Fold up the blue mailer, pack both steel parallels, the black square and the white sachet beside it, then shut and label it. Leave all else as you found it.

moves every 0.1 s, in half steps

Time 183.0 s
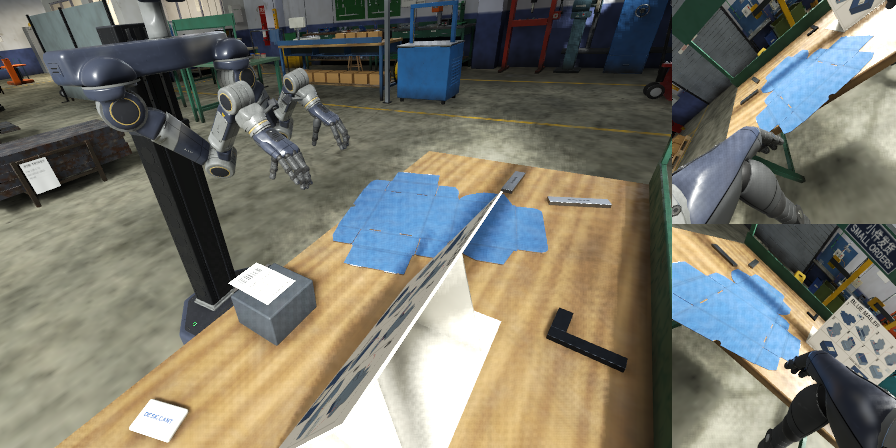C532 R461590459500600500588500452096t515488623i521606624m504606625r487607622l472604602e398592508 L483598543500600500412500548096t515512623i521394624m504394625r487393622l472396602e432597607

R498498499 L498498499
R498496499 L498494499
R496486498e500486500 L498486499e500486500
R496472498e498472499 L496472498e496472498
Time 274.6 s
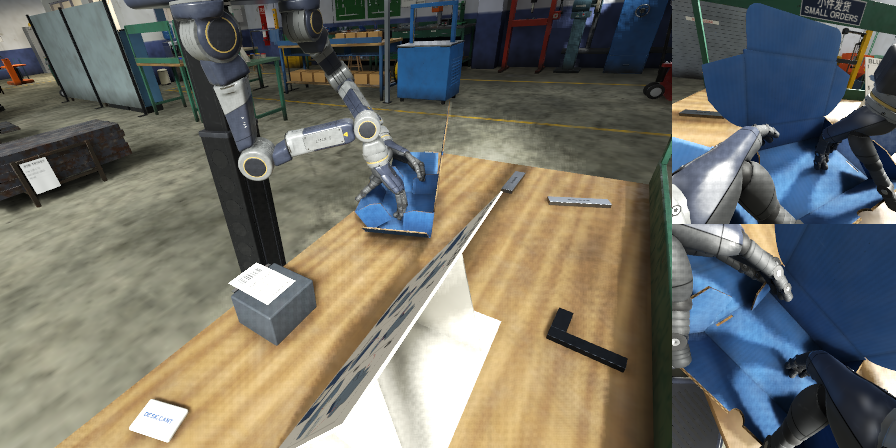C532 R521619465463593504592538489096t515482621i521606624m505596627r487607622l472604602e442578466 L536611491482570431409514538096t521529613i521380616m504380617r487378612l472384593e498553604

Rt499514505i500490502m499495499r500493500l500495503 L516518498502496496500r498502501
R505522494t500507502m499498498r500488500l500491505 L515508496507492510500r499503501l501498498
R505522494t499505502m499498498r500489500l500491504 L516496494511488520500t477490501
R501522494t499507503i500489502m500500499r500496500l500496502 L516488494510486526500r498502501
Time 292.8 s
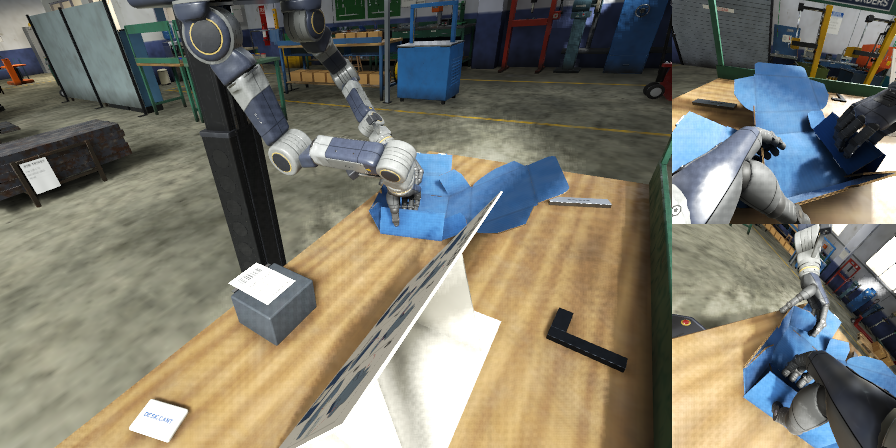C532 R530617443501600501529499596042t516532623i521588625m504589625r487585621l473582609e465573459 L539614491484571432405507529089t515510624i521404626m504408625r488407621l473408608e502552603

hold
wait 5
R498508505491502505500
R501502518489502506500
R501506513489502504500m500498501
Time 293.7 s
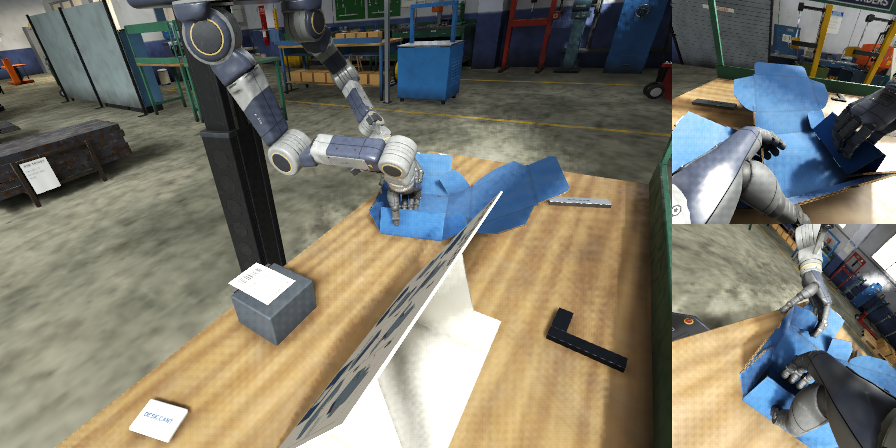C532 R531617445499600497529504596043t515527624i521584625m504585625r487583621l473582609e464573460 L539614490484571432405507529090t515511623i521404626m504408625r488407621l473408608e502552603

R498512504492502503500t501507499r500499500 Lt500498501
R496516498i500498500
R494518493
R493520490
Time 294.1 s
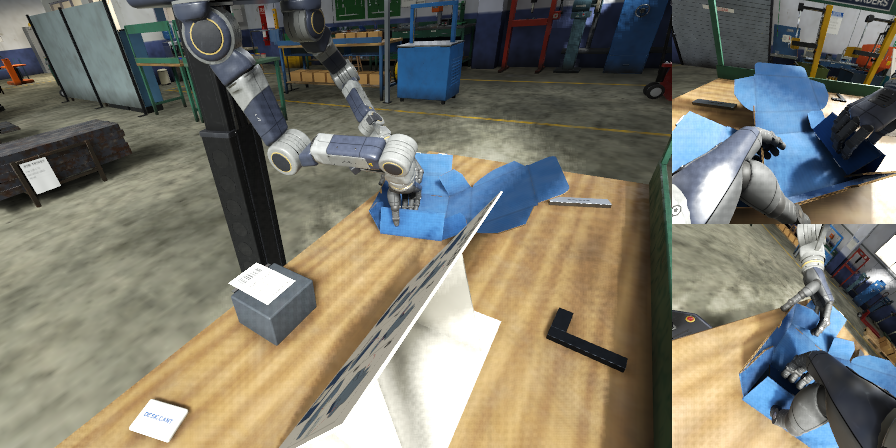C532 R531617445499600495529505596044t515527624i521586625m504588625r487583621l473582609e464573460 L539614491484571432405507529089t515511624i521404626m504408625r488407621l472408608e502552603

R494520489500502500500t500506499i500495501r500499500
R492520488502502501500
R491518485
R491516485499502502500
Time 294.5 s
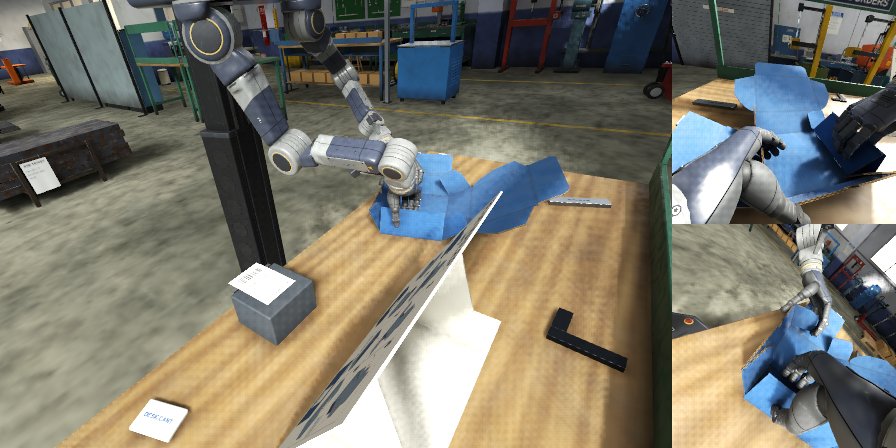C532 R531618444500600498528502596044t515529624i521587625m504589626r487584621l473582609e465573459 L539614491484571432405507529089t516511624i521404626m504408625r488407621l472408608e502552603

R491514485500502500500
R492512488m500496499r500499500
Rr500498500
Rm500498500
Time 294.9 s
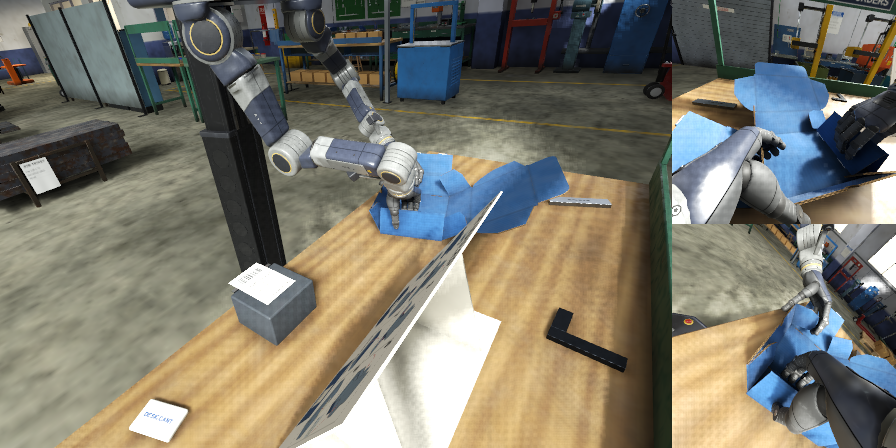C532 R530619443500600500528500596039t515531623i521585625m504586625r487583621l473582609e465573459 L539614491484571432405507529089t516511624i521404626m504408625r488407621l472408608e502552603

hold
R495506496
hold
hold
Rr500499500
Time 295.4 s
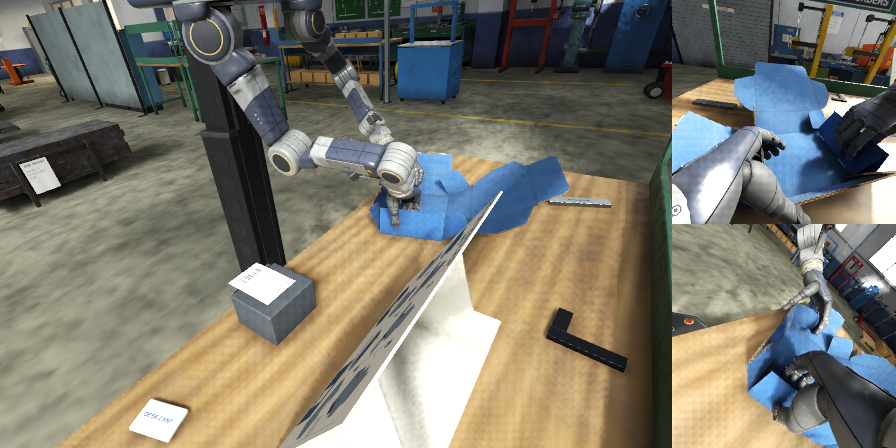C532 R530619442500600499529501596038t515532623i521585625m504585625r487582621l473582609e465573459 L539614491484571432405507529089t516511624i521404626m504408625r488407621l472408608e502552603

R496504498e501500507
R501496512495502502500
R505490524492502503500r500499500
R503494519493502501500t501506499m500499500l500499500
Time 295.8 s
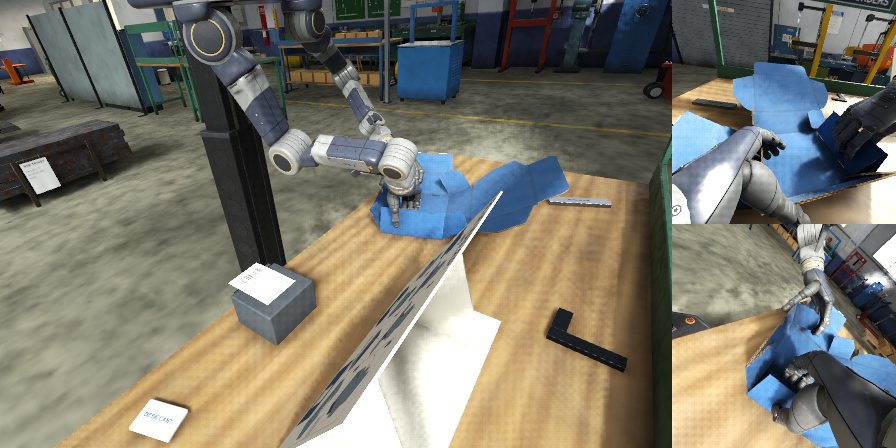C532 R531618445498600496529504596039t515530624i521582626m504585625r487581621l473582609e464573460 L539614490484571432405507529089t515510624i521404626m504408625r488407621l472408608e502552603

R500504504493502501500t501508498m500498500r500499500
R497510497t501509498i500497500r500499500l500499500
R497510492500500500500t501509498i500495500m500498500r500499500l500499500
R495510491503500499500r500498500
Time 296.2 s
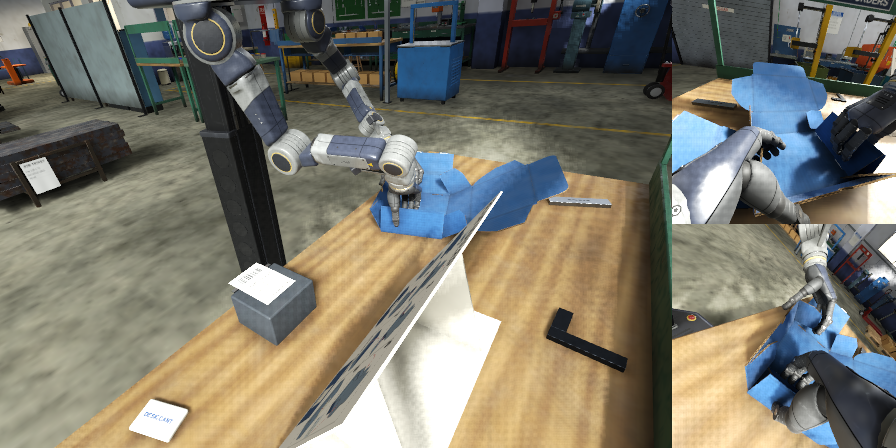C532 R531619445498600494529507595036t516533624i521583625m504584625r488581622l473581609e464573461 L539614491484571432405507529089t515510624i521404626m504408625r488407621l472408608e502552603

R494510489503500499500i500493500
R494508489503500499500t500507498m500497500l500499500
R494504489503500499500t500507497i500492499r500498500
R495502491504502500500t500508497i499491499m500497499l500498500
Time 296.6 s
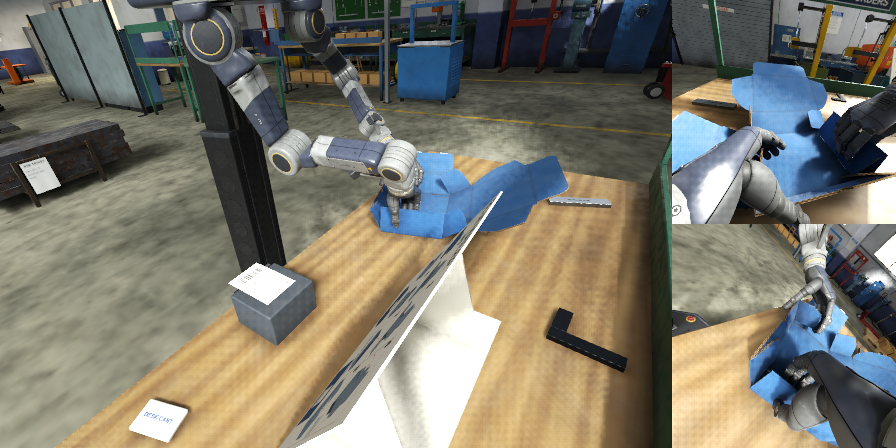C532 R530619443499600496529504596029t516537622i521580625m504581625r488579622l473580609e464573460 L539614491484571432405507529089t515510624i521404626m504408625r488407621l472408608e502552603

R495500491505502498500t500508497r500498500
Rt501509497i500492499m500498499r500498500
Rt501510497i500492499m500498500r500498500l499498500
Ri500492499m500498500r500497500
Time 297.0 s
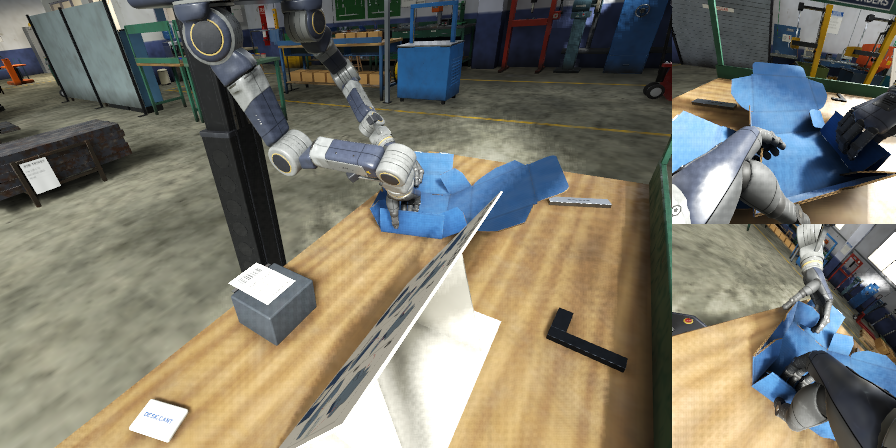C532 R530619442500600499530501595024t515539622i521577625m504579624r488576622l473578609e464573459 L539614490484571432405507529089t515510624i521404626m504408625r488407621l472408608e502552603

Rt502511497i500491499m500498500
Rt502513496i500490499m500497500r500497500
Rt502514495i499490499m500497500l500498500
Rt502514495i499489498m500496500r500497499
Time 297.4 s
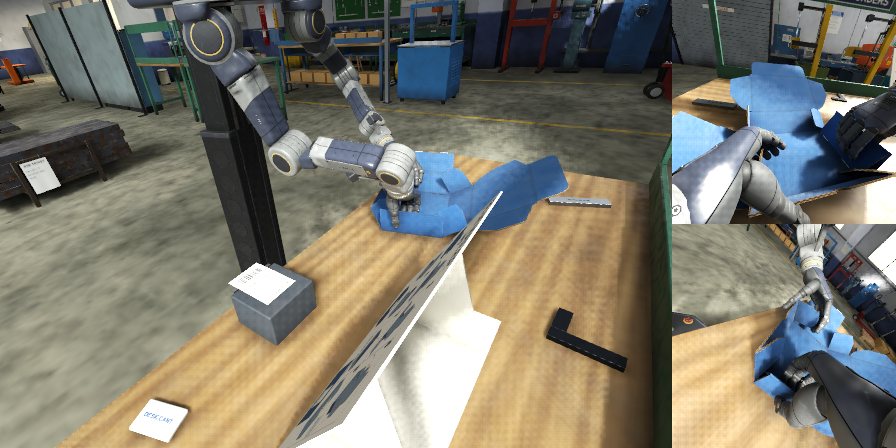C532 R530619442500600499530501595020t516541622i521576625m504576624r488573622l472577609e464573459 L539614491484571432405507529089t515510624i521404626m504408625r488407621l472408608e502552603

Rt502515494i499488498r500497499l500497500
Rt502517493i500487497m500496499
Rt502518492i500486497m500496499r500498500l500498500
Rt502519492r500498500
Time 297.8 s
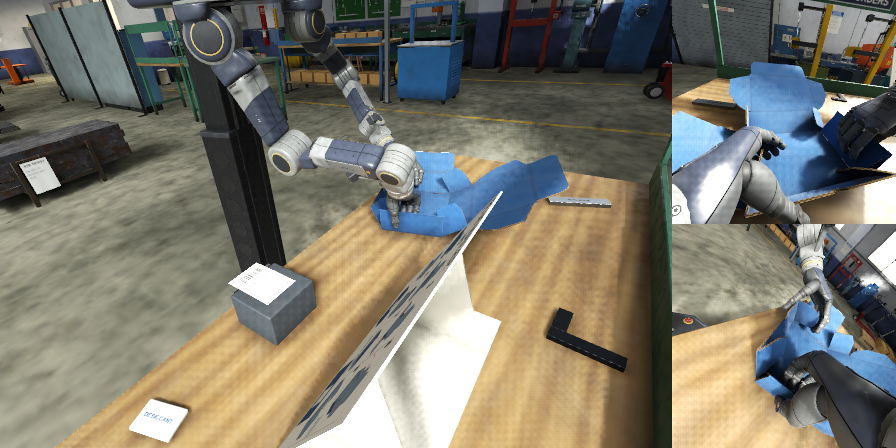C532 R530619442500600499530501595017t516542622i521574625m504574624r488572621l472574609e464573459 L539614491484571432405507529088t515510624i521404626m504408625r488407621l472408608e502552603

Rt502520491i499486497m500496499r500498500
Rt502521491i499485497m500495499r500497500l500499500
Rt503521490i499484497
Rt503523489i500483496m501494499l500498500
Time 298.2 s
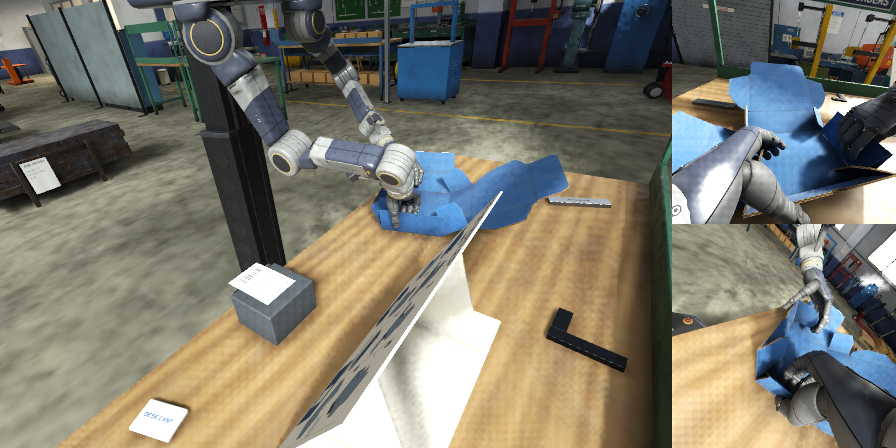C532 R530619442500600499530501595016t515542622i521573625m504574624r487570621l472573609e464573459 L539614490484571432405507529088t515509624i521404626m504408625r488407621l472408608e502552603

Rt503524488i500483496r500496499l500498500
R498498499503500499500t503525487i500482495m500493498
R497492497515500496500
R496488494523500493500t503527486i499481495m500493498 Li500501500m500501500
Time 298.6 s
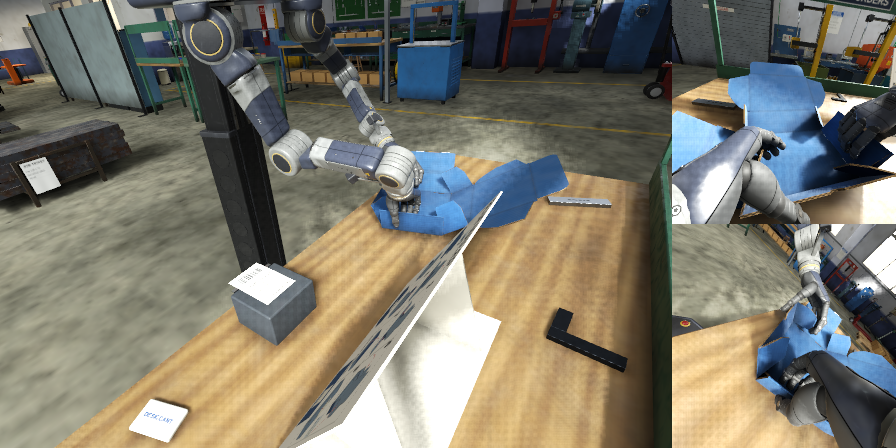C532 R530619442501600505530495595014t516543622i521572625m504572624r487569621l472571609e465573458 L539614491484571432405507529088t515509624i521404626m504408625r488407621l472408608e502552603

R497490497516500494500
Rm501494498r501496499 Lr500501500
Rt503524487i499481495
Rm500493498
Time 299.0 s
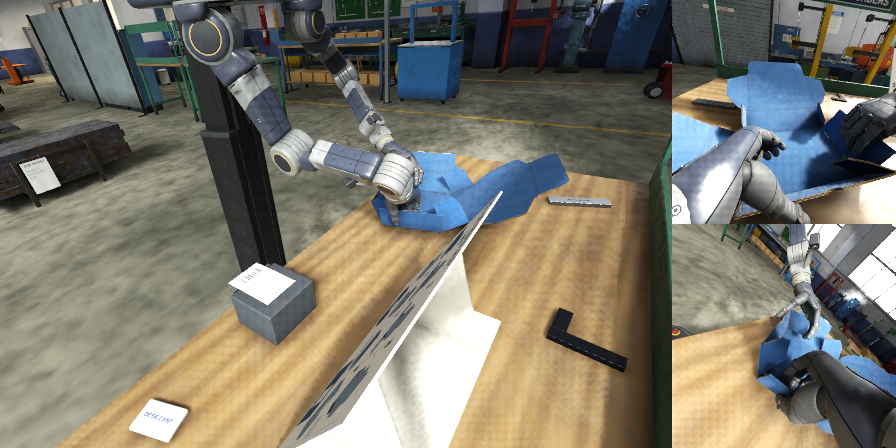C532 R530618442504599512530487595011t515545622i520571625m504571624r488569621l472571609e466572458 L539614491484571432405506529087t515509624i521405626m504409625r488408621l473408608e502552603

hold
hold
R497496497512500497500
R498494495523500493500
R497496497517500492500l500498500
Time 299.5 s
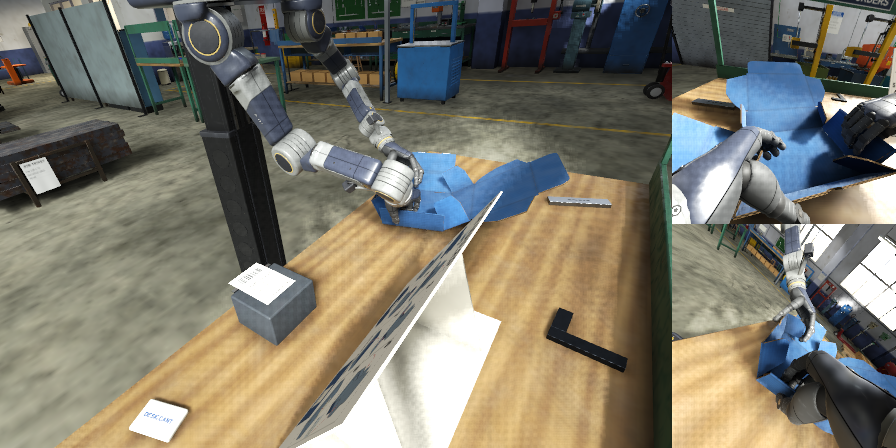C532 R530617442506598521529478593009t515546622i520570625m504570624r488568621l472571609e468571456 L539614491484571432405507529087t515509624i521405626m504409625r488408621l473408608e502552603

hold
R497498501500500500500 Lr499501501
hold
hold
